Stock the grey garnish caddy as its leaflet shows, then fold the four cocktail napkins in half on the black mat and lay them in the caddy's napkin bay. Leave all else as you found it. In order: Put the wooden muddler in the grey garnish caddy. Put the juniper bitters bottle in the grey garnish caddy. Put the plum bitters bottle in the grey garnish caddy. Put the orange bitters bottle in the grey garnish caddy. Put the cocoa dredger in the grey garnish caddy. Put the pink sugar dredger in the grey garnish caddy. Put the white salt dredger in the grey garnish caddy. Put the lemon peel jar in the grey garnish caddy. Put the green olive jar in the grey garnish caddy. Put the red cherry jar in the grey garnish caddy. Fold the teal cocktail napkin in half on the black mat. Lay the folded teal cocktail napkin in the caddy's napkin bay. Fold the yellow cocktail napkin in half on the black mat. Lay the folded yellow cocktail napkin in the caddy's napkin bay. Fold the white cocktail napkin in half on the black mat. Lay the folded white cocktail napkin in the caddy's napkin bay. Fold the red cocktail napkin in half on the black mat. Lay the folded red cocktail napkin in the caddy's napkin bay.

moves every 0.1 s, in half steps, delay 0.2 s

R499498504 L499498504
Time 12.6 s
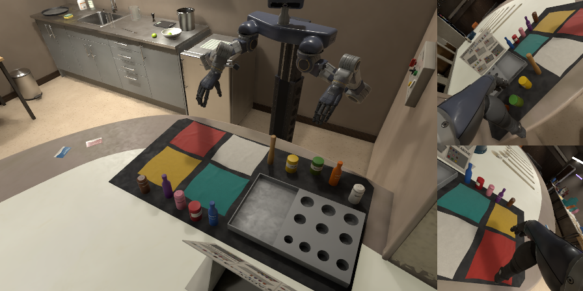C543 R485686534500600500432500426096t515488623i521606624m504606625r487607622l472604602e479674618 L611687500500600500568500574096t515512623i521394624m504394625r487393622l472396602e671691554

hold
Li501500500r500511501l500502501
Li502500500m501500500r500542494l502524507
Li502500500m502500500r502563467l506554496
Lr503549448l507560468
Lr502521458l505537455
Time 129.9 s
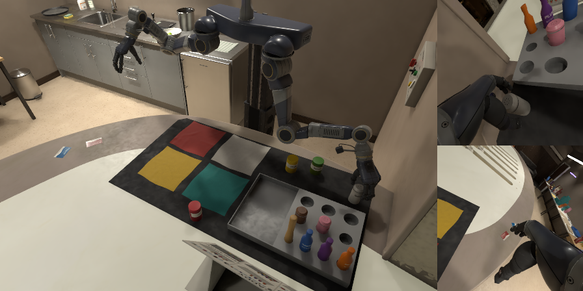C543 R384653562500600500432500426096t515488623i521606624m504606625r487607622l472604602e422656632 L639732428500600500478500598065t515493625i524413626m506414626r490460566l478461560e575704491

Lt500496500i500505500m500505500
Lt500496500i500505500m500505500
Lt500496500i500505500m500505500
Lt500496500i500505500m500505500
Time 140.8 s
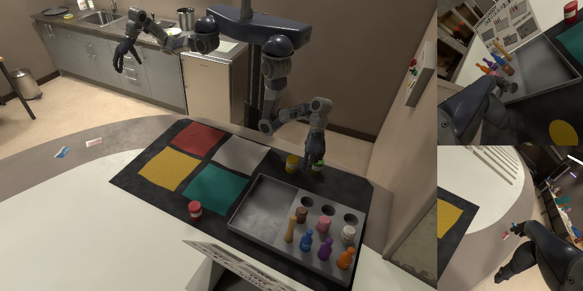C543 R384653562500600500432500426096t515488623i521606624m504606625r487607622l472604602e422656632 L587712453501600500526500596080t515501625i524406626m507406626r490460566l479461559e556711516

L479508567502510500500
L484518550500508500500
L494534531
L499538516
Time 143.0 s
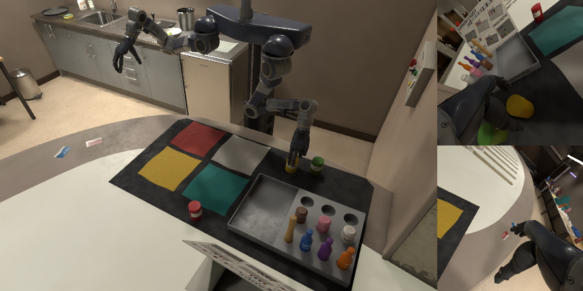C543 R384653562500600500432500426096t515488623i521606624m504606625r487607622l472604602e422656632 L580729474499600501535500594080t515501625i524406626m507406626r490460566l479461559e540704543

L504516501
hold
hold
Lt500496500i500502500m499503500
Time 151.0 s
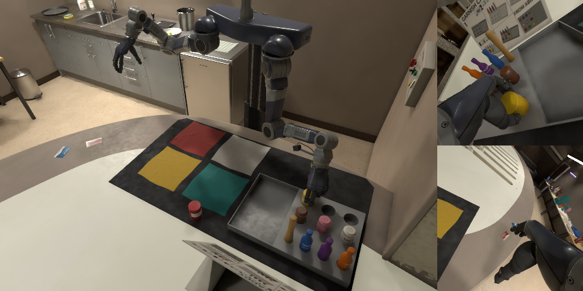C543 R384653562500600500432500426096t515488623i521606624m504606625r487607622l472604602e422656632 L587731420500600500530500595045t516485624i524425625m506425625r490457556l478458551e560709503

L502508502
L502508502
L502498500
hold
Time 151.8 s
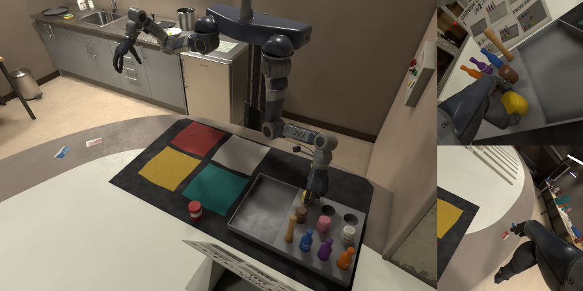C543 R384653562500600500432500426096t515488623i521606624m504606625r487607622l472604602e422656632 L587733420500600501530500595045t516485624i524425625m506425625r490457556l478458551e560710503

L502502502t501481497i498510499m500509498
Lt500491499i499505499m500504499
Lt500501500i501500500m500499500
Lt500502500i500498500m500498500
Lt500503500i500497500m500497500
Lt500504500i500496500m500497500
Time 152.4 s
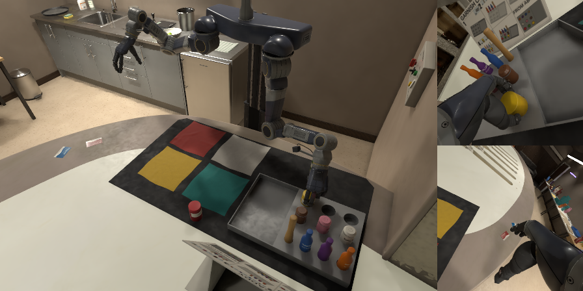C543 R384653562500600500432500426096t515488623i521606624m504606625r487607622l472604602e422656632 L587733420500600500530500595048t516486624i525424625m506423625r490457556l478458551e560710504

Lt500508500i500490500m500491500r500501502l500501501
Lt500509500i499488500m500489500r500502506l500501503
Lm500491500r500501505l500501503
Lr500501503l501502506
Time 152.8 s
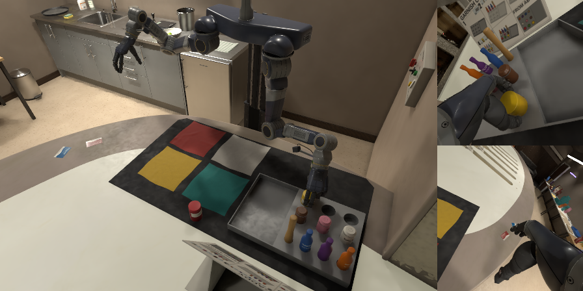C543 R384653562500600500432500426096t515488623i521606624m504606625r487607622l472604602e422656632 L587733420500600500530500595066t515494624i524413626m506414625r490458558l478459552e560710504

Lr500500502
Lr500500502l500501504
Lr500500502l500500502
Lr500500502
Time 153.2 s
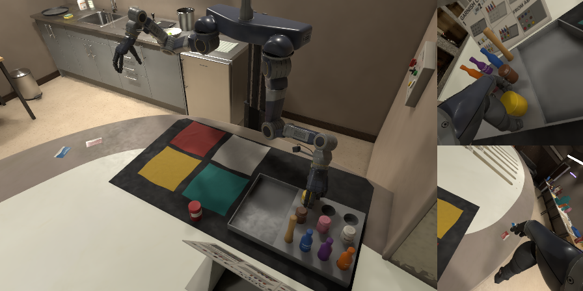C543 R384653562500600500432500426096t515488623i521606624m504606625r487607622l472604602e422656632 L587733420500600500530500595073t515498624i524409625m506410625r490459562l479461558e560710504

Lr500500502
Lt500501500i500499500m500498500
L502488500t500503500i500496500m500496500r500501501
L502472500i500497500r500501501
L504452501
L504436501
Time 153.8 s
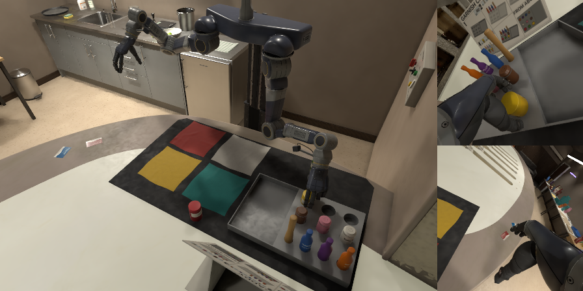C543 R384653562500600500432500426096t515488623i521606624m504606625r487607622l472604602e422656632 L587730420500600500530500595079t515500624i524406626m506406625r490460565l479461559e560709503

L505430507
L507432516
L518452536502496502500
L527478560502492502500
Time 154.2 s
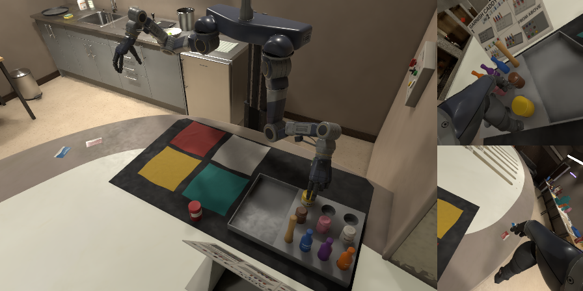C543 R384653562500600500432500426096t515488623i521606624m504606625r487607622l472604602e422656632 L588718421500600500530500595080t515500624i524406626m506406625r490460566l479461559e562708498

L533494573500492500500
L534498578500492500500
L534500580500492500500
L534500578500492500500
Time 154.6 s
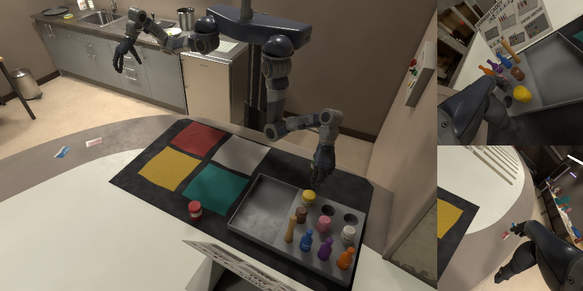C543 R384653562500600500432500426096t515488623i521606624m504606625r487607622l472604602e422656632 L593713434500600500525500597080t515500624i524406626m506406625r490460566l479461559e563709500

L534500578500492500500
L534500578502492500500
L535502576502494500500
L533502573502494500500
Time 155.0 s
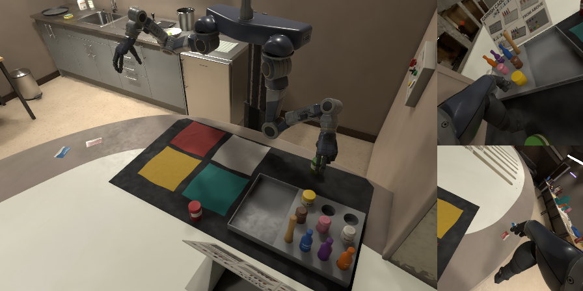C543 R384653562500600500432500426096t515488623i521606624m504606625r487607622l472604602e422656632 L601713453500600500518500598080t515500624i524406626m506406625r490460566l479461559e560710508

L531504565500492500500
L525508553500494500500
L517520538502496500500
L512534521
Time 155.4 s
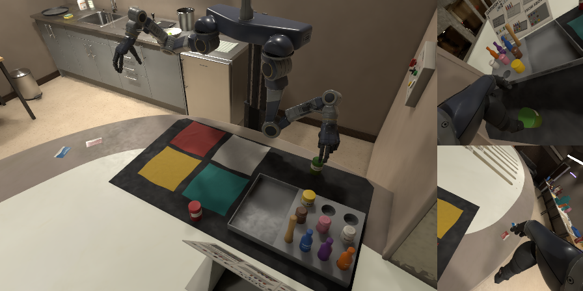C543 R384653562500600500432500426096t515488623i521606624m504606625r487607622l472604602e422656632 L607713466500600499514501599080t515500624i524406626m506406625r490460566l479461559e560710510

L506536509
L503530505
L502518502
hold
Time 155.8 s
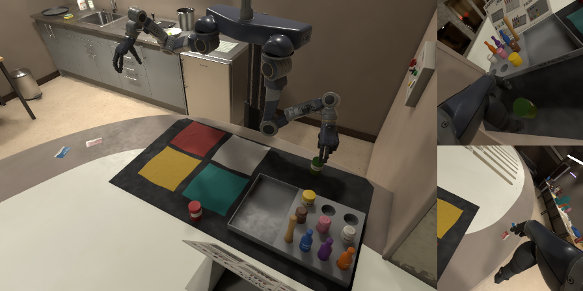C543 R384653562500600500432500426096t515488623i521606624m504606625r487607622l472604602e422656632 L609720470500600500512500599080t515500624i524406626m506406625r490460566l479461559e557711514

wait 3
L502500498
hold
hold
L504516501
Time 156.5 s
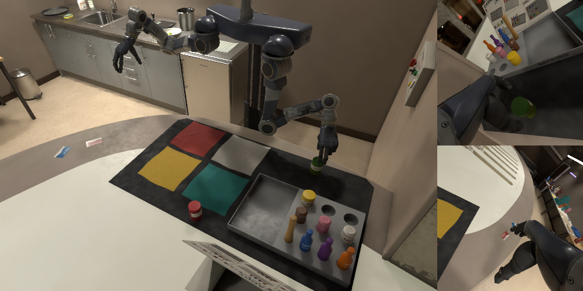C543 R384653562500600500432500426096t515488623i521606624m504606625r487607622l472604602e422656632 L608721470500600500512500599080t515500624i524406626m506406625r490460566l479461559e556711515

L504532501
L502544502498502502500
L502548502
L502542502
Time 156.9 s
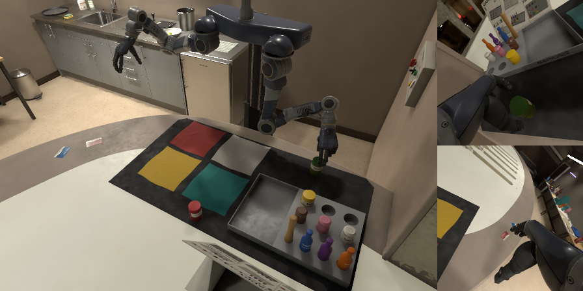C543 R384653562500600500432500426096t515488623i521606624m504606625r487607622l472604602e422656632 L609726470500600500513500599080t515500624i524406626m506406625r490460566l479461559e553711518

L502530500
L502516500
hold
hold
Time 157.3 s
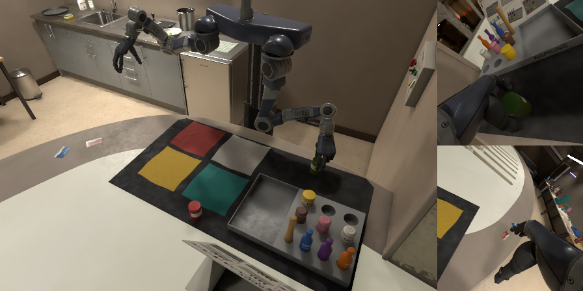C543 R384653562500600500432500426096t515488623i521606624m504606625r487607622l472604602e422656632 L609733470499600499513501599080t515500624i524406626m506406625r490460566l479461559e551711521

hold
Lt500494500i500504500m500505500
hold
Lt500494500i500504500m500505500
Lt500495500i500504500m500505500
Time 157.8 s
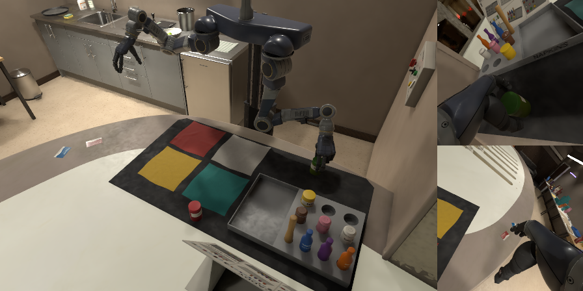C543 R384653562500600500432500426096t515488623i521606624m504606625r487607622l472604602e422656632 L608734470499600499513501599072t515496624i524409626m506409625r490460566l479461559e551710522

Lt499495500i500504500m500505500
Lt499495500i500504500m500505500
Lt500495500i500505500m500505500
Lt500496500i500505500m500505500
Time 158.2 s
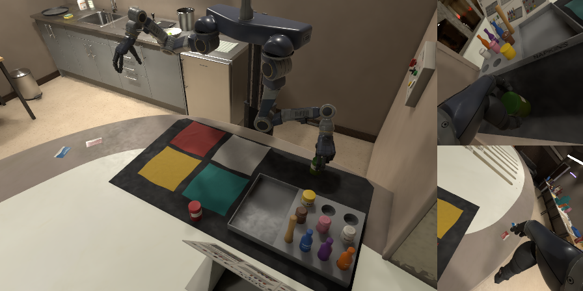C543 R384653562500600500432500426096t515488623i521606624m504606625r487607622l472604602e422656632 L608734470499600499513501599062t515491624i524413625m506415625r490460566l479461559e551710522

Lt500496500i500505500m500505500
Lt500496500i500505500m500505500
Lt500501500i500505500m500505500
Li500505500m500505500
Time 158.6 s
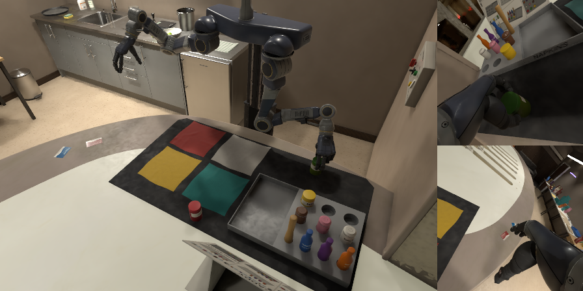C543 R384653562500600500432500426096t515488623i521606624m504606625r487607622l472604602e422656632 L609734470499600499513501599052t515487624i524419625m506421625r490460566l479461559e551710522

Li500505500m500499500
Li500505500m500499500
Lt500496500i500502500m500502500
Lt501488499i499505499m500507499r500499498l500500498
Lt501480497i499509498m500510497r500500497l501500497
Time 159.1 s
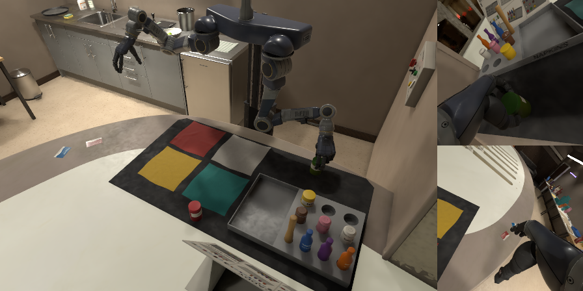C543 R384653562500600500432500426096t515488623i521606624m504606625r487607622l472604602e422656632 L608734470499600499513501599050t515489624i524425626m506423625r490460566l479461559e551710522

Lt501479497i499510498m500510497
Lt501478497i499512498m500511497r500500497l501499497
Lr500500497
Ll500500498
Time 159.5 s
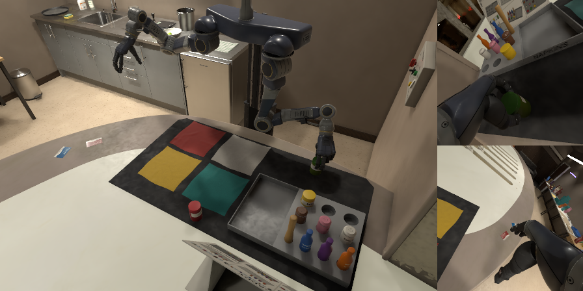C543 R384653562500600500432500426096t515488623i521606624m504606625r487607622l472604602e422656632 L608734470499600499513501599045t515486624i524426625m507425625r490460562l479461556e551710522

Lr500500497l500500498
hold
L504492501m499511497r499499497l500499498
L504478501
L502458500
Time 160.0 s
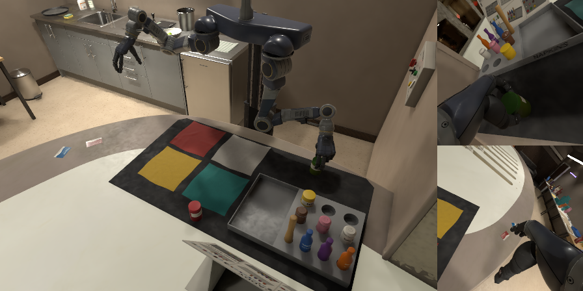C543 R384653562500600500432500426096t515488623i521606624m504606625r487607622l472604602e422656632 L608734470499600499513501599045t515486625i524426626m507425625r491460559l479460553e551710522

L502438500t502478496r500499499l500499499
L501430492
L502434478
L500450457r500498499
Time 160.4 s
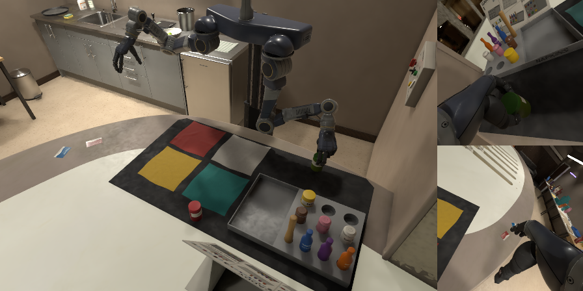C543 R384653562500600500432500426096t515488623i521606624m504606625r487607622l472604602e422656632 L609725470500600499513501599045t515486625i524426626m506426625r490459557l478459552e554711518

L500470433500502500500
L499486416
L499494410500502500500
L499498408500504500500
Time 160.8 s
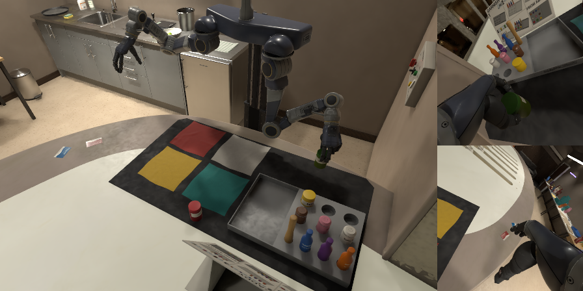C543 R384653562500600500432500426096t515488623i521606624m504606625r487607622l472604602e422656632 L608715461500600499514501599045t515486625i524426626m506426625r490457556l478458551e561710508

L499498408
L499498408
L499498408498502500500
L498498412e520484461
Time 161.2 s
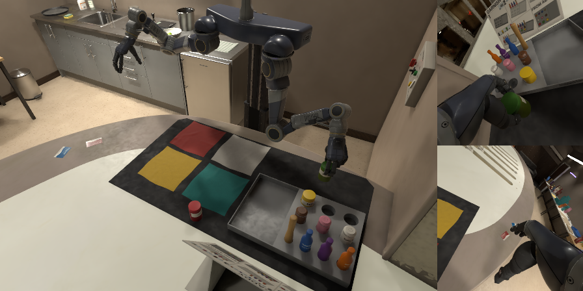C543 R384653562500600500432500426096t515488623i521606624m504606625r487607622l472604602e422656632 L607714438499600500516500599045t515486625i524426626m506426625r490457556l478458551e566707496

L499498416498502500500
L500502425498502500500
L500506437
L500518457
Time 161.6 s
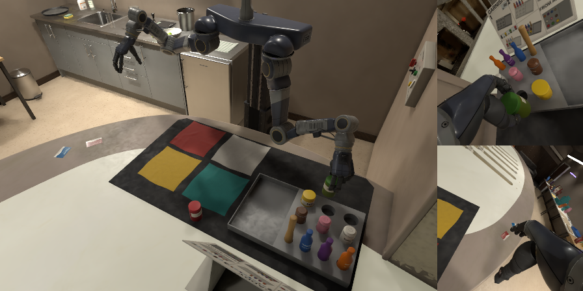C543 R384653562500600500432500426096t515488623i521606624m504606625r487607622l472604602e422656632 L607714421499600500517500599045t515486625i524426626m506426625r490457556l478458551e569704489

L501532476
L500536488
L500530498
L502520502
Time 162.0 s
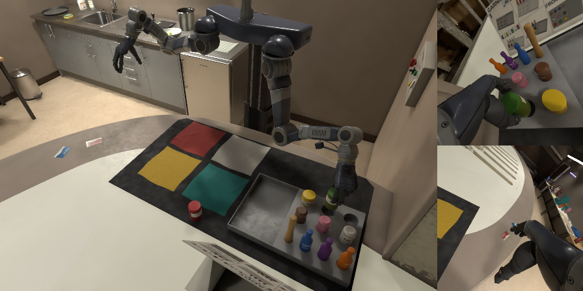C543 R384653562500600500432500426096t515488623i521606624m504606625r487607622l472604602e422656632 L607719410500600500518500598045t515486625i524426626m506426625r490457556l478458551e569702485

hold
hold
L502498502
hold
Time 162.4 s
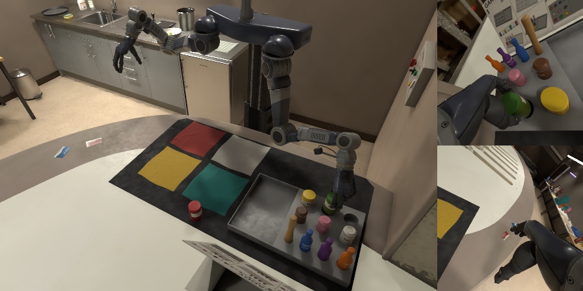C543 R384653562500600500432500426096t515488623i521606624m504606625r487607622l472604602e422656632 L607724409500600499518501598045t515486625i524426626m506426625r490457556l478458551e569703486

hold
hold
L501496504
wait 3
L500498502
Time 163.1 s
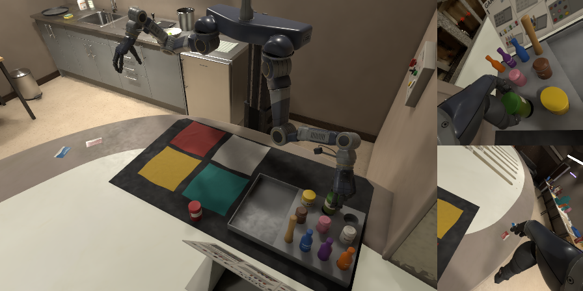C543 R384653562500600500432500426096t515488623i521606624m504606625r487607622l472604602e422656632 L607723410500600499518501598045t515486625i524426626m506426625r490457556l478458551e568703487

L498500502
L496504501
L498508502
L500510502
L502508502
L502508502
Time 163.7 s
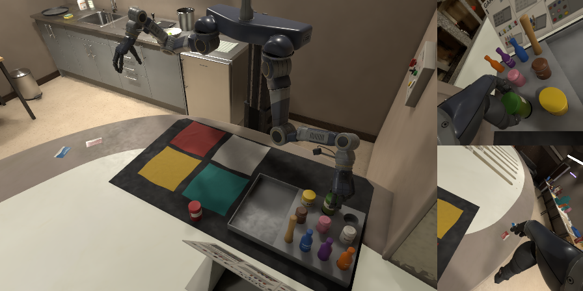C543 R384653562500600500432500426096t515488623i521606624m504606625r487607622l472604602e422656632 L606725410500600499518501598045t515486625i524426626m506426625r490457556l478458551e568704488

L502510502m500510498
L502510502
L502508500
L502508500
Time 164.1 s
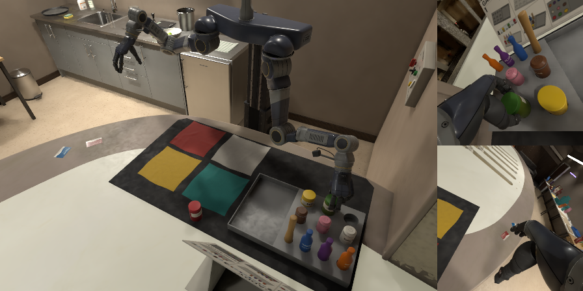C543 R384653562500600500432500426096t515488623i521606624m504606625r487607622l472604602e422656632 L606727410500600499518501598045t515486625i524426626m506426625r490457556l478458551e568704488

L502510502
L502510502
L502508502
L500508502
